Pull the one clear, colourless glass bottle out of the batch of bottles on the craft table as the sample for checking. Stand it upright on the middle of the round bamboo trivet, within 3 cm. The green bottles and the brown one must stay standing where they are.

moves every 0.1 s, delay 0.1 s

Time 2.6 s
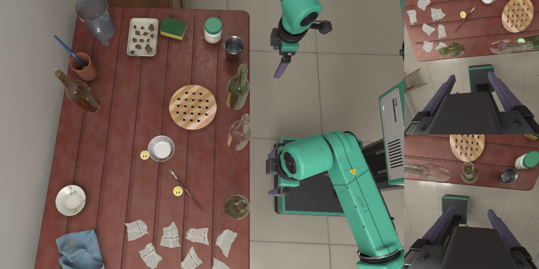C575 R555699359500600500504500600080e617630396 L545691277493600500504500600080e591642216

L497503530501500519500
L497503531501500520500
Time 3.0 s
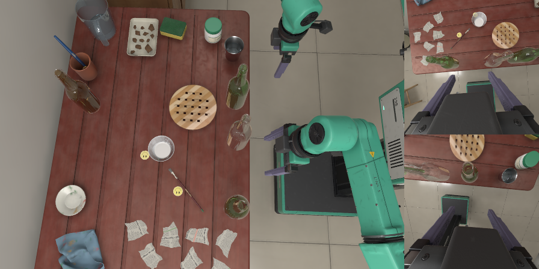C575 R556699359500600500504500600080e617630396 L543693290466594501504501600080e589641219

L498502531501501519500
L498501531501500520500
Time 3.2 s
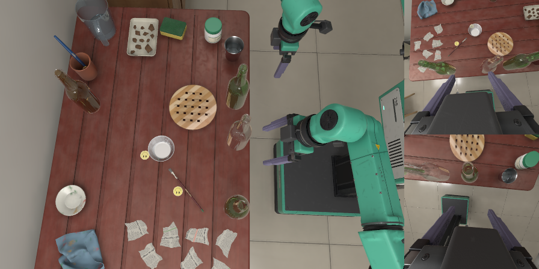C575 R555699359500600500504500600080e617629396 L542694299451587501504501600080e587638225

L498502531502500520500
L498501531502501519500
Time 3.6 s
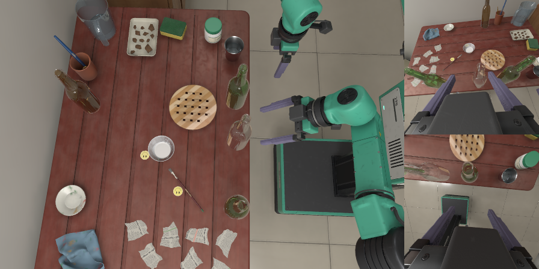C575 R555699359500600500504500600080e617629396 L541695310431572503504500600080e583637234

L500500515501500511500e497498521
L500500509501500507500
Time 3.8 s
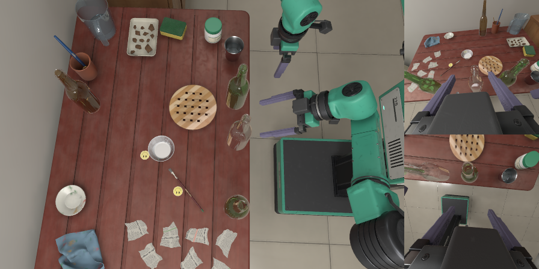C575 R555700359500600500504500600080e617629396 L541695316423564503504500600080e582637242

L500499504
R501499498
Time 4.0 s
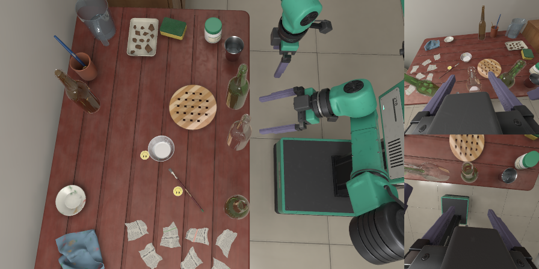C575 R555699359500600500504500600080e617630396 L541695317421562503504500600080e581637243

L501499499
hold
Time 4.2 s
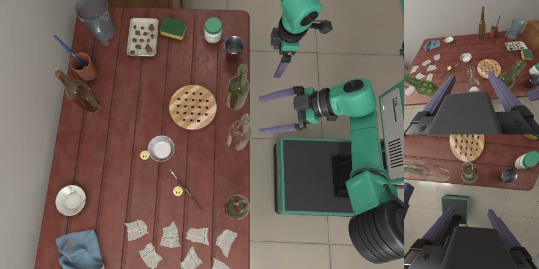C575 R555699359500600500504500600080e617630396 L540695317421562503504500600080e581637244

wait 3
L502498498
hold
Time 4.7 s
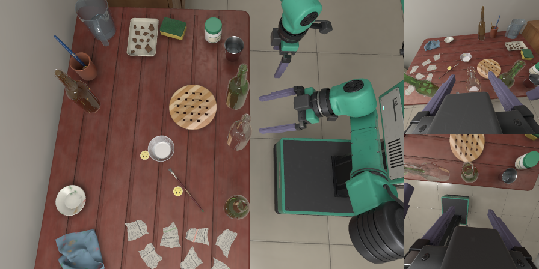C575 R555699359500600500504500600080e617630396 L541695317421562503504500600080e581637244

hold
L499501499
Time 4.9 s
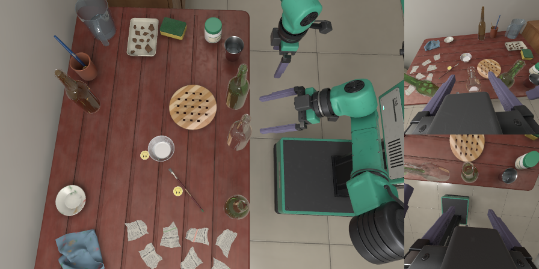C575 R555699359500600500504500600080e617630396 L541695317421562503504500600080e581637244

L493510499
L485520499500500501486
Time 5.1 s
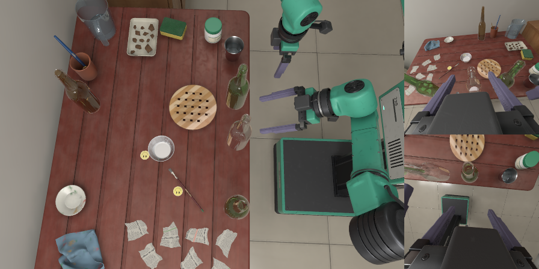C575 R556699359500600500504500600080e617630396 L541695317421562503504500600080e581637244

L477530499
L473535499500501500476
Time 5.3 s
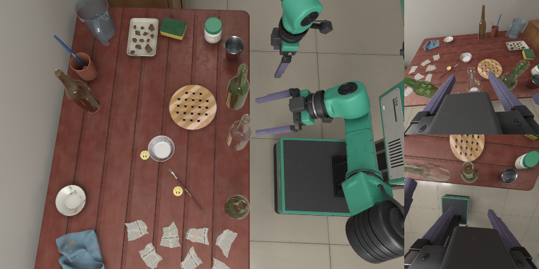C575 R556699359500600500504500600080e617630396 L537699317421561503504500600080e580639244

L476532499e493517505
L482525499e495513504
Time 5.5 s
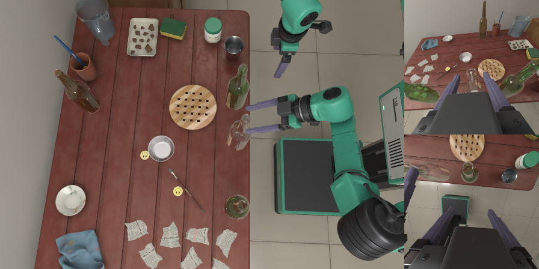C575 R555700359500600500504500600080e617630396 L531707317421562503504500600056e578644245

L489515499e497509504
L495508499
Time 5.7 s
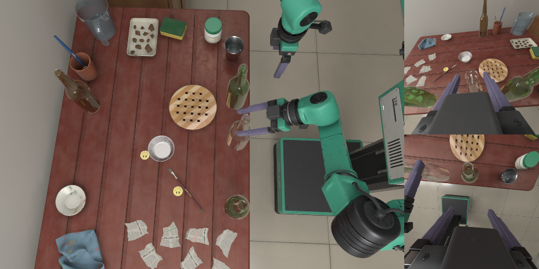C575 R555700359500600500504500600080e617629396 L527713317421562503504500600056e577647246

L498503499
L500500499501500501497
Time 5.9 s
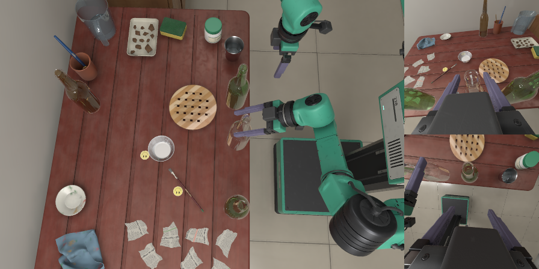C575 R555699359500600500504500600080e617629396 L525715317421561503505500600056e577648247

L501499499500500500497
L501499499500500500500
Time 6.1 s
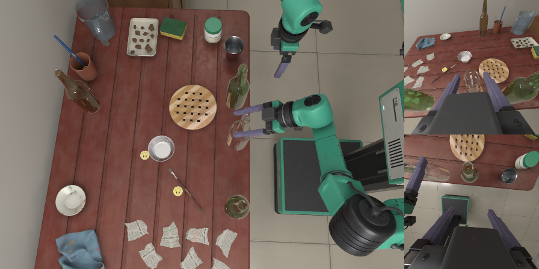C575 R555699359500600500504500600080e617629396 L525715317421561504505500600056e577648247

L501499500500500500460
L501500499500500500460
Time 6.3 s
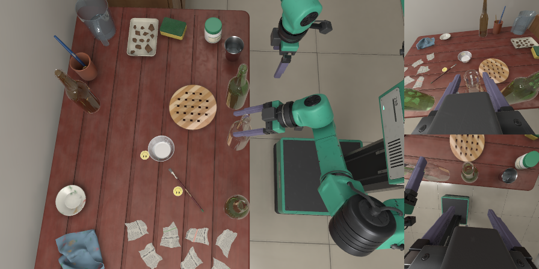C575 R555699359500600500504500600080e617629396 L525715317421561504505500600053e577648247

L501500499500500500470
L501498499
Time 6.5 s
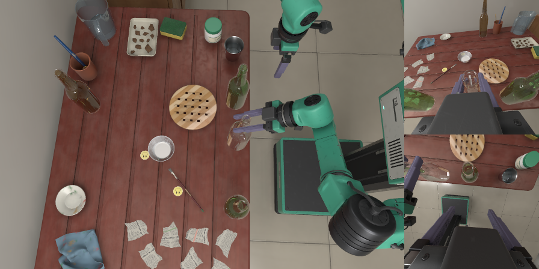C575 R556699359500600500504500600080e617629396 L525715317421561503505500600031e576648247

L501491499
L501481499
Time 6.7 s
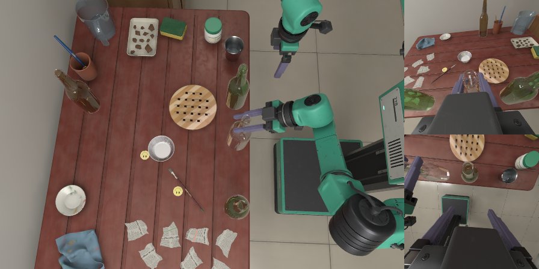C575 R555700359500600500504500600080e617629396 L525715317421561503505500600031e577648247

L501466499e506484494
L502456499e509479493
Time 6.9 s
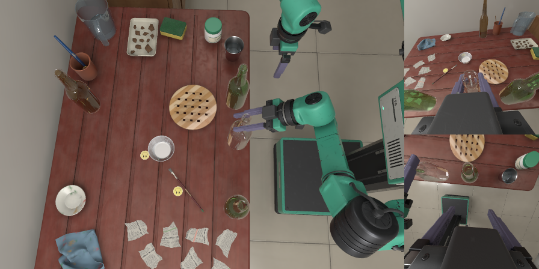C575 R555700359500600500504500600080e617629396 L525710317422562503505501600031e577647246

L503458499e508482494
L502468499e506488496
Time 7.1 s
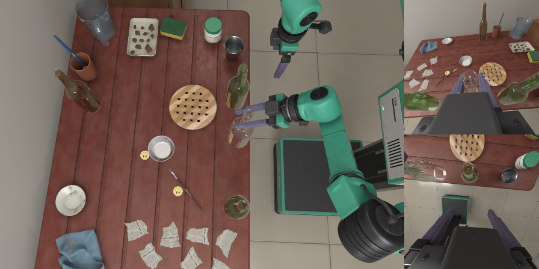C575 R555700359500600500504500600080e617630396 L525701317421562503505500600031e579642244

L500482499e503494498
L500493499e501499500
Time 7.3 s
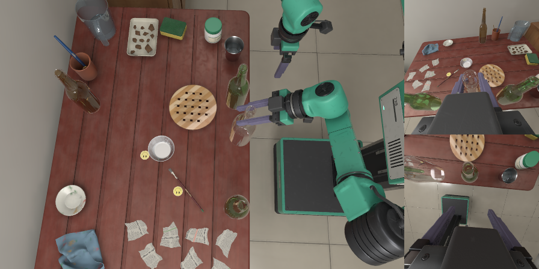C575 R556699359500600500504500600080e617630396 L525695317421562503505501600031e580639243

hold
hold
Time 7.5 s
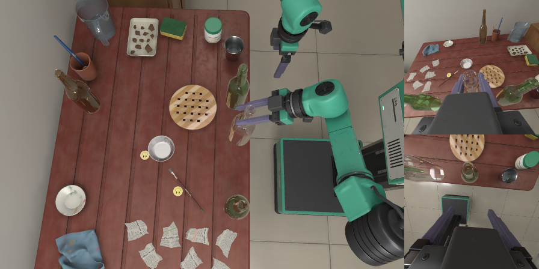C575 R555700359500600500504500600080e617630396 L525695317421561503505500600031e581639243

L494499507501503500500
L484500516501507500500
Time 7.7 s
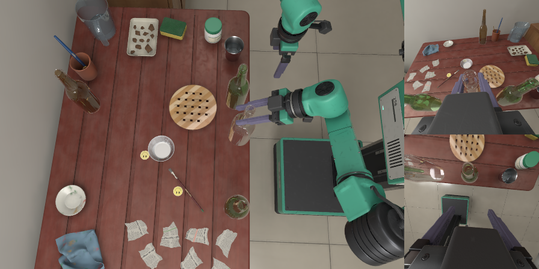C575 R555700359500600500504500600080e617630396 L525695317421561504505500600031e581639243

L473501525500512500500
L467502532500515500500e494510514
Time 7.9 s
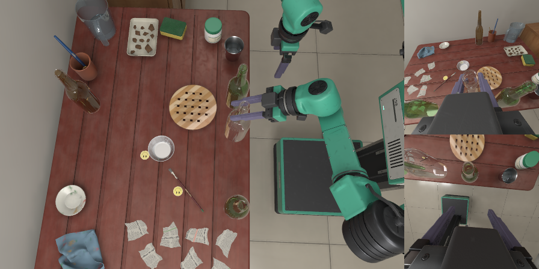C575 R556699359500600500504500600080e617630396 L520695321422561509511500599031e580640244

L465501535500516501500e494511518
L466501535500516501500e495513520
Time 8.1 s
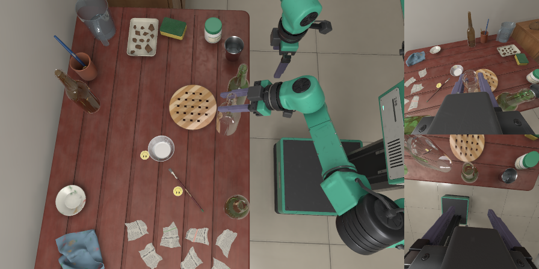C575 R555700359500600500504500600080e617630396 L512697329423562518522500598031e578643247

L467502534500516500500e495517523
L467503533500517500500e496519526
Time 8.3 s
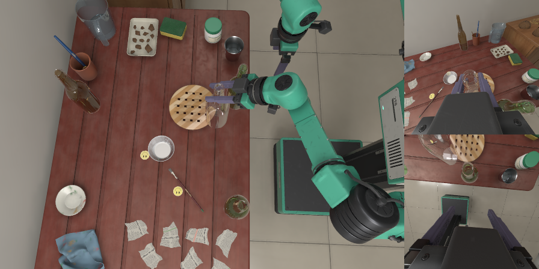C575 R555700359500600500504500600080e617629396 L504698337426562526533500594031e577645252

L468509532500517501500e498522530
L471516529500516501500e500527535
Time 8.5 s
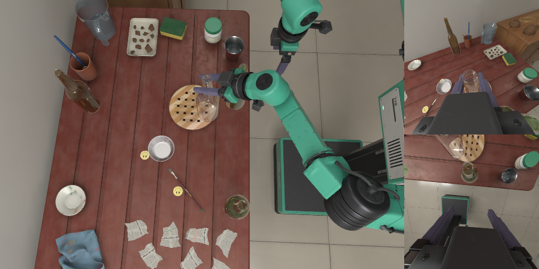C575 R555700359500600500504500600080e617630396 L496699344430562535545500590031e576649257

L479519522501513501500e502527530
L488519514501510501500e503524523
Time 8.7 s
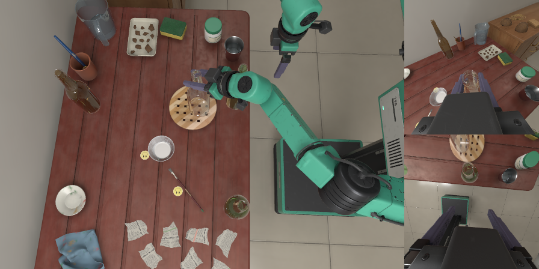C575 R555700359500600500504500600080e617629396 L490704350434562543554500584031e576655265

Re498500499 L495515507500507501500e503519516
L500510502500504501500e502512509
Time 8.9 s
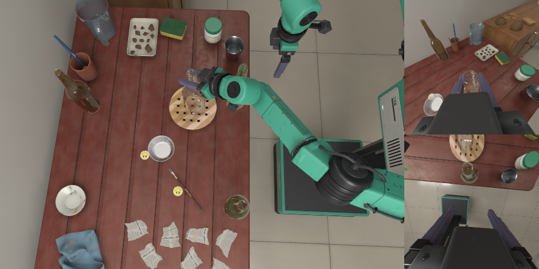C575 R555700359500600500504500600080e617629396 L487708353437562547560499580031e577660270

L502504500
L503500499500501500500
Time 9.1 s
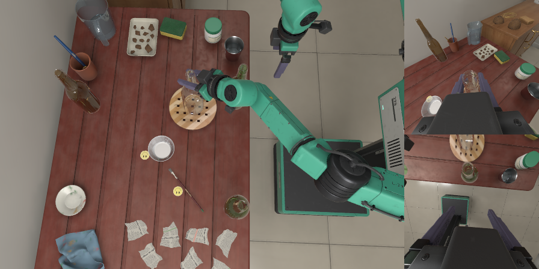C575 R555700359500600500504500600080e617629396 L487710353438561549561500579031e577663271

hold
hold
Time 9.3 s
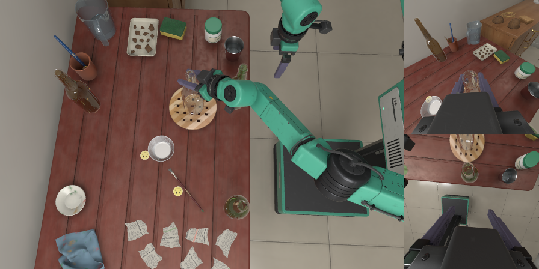C575 R555700359500600500504500600080e617629396 L487711354438561549562500578031e577663272

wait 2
L503497497
L504497497
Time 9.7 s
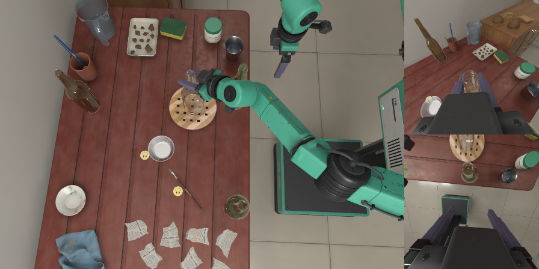C575 R555700359500600500504500600080e617629396 L487711354438561549562500578031e577663272

hold
hold
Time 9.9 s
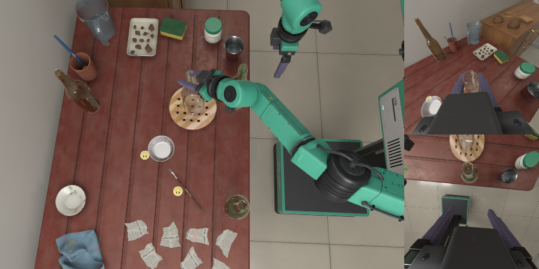C575 R555700359500600500504500600080e617629396 L487711353438561549562500578031e577663271

L502497498
hold
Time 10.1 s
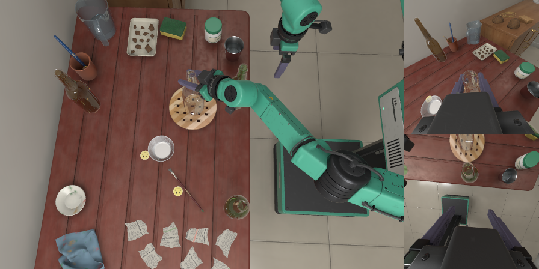C575 R555700359500600500504500600080e617629396 L487711353438561549562500578031e577663271

L503499498
L503501498
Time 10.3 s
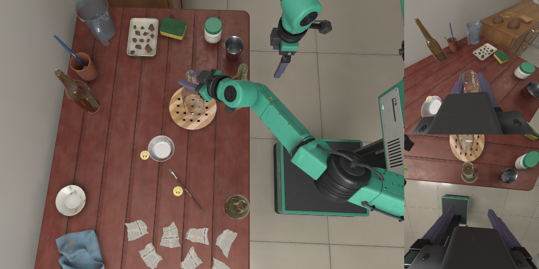C575 R555700359500600500504500600080e617629396 L487711353438561549562500578031e577663271

L503503498
L503503498
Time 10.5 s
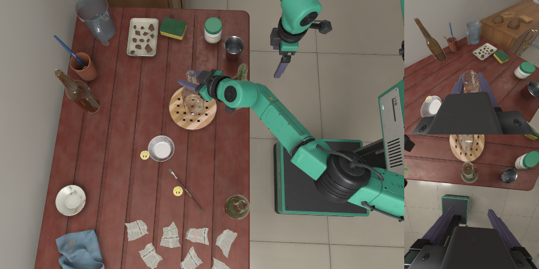C575 R555700359500600500504500600080e617629396 L487711353438561549562500578031e577663271

L503503498
L503504498
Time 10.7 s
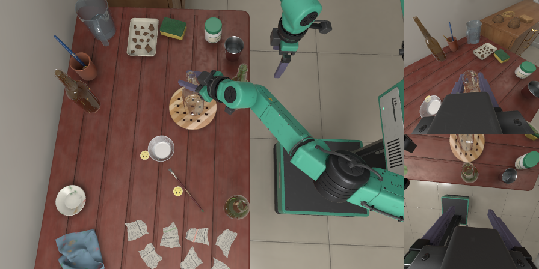C575 R555700359500600500504500600080e617629396 L487712353438561549562500578031e577664271

L502498498
hold
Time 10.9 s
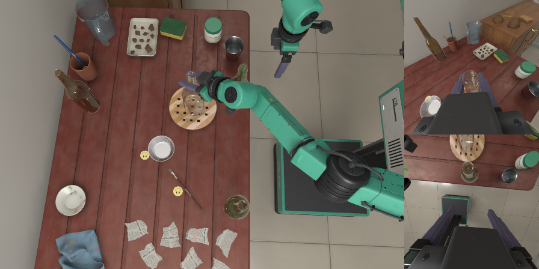C575 R556699359500600500504500600080e617629396 L488712353438561549562500578031e577664271

hold
hold
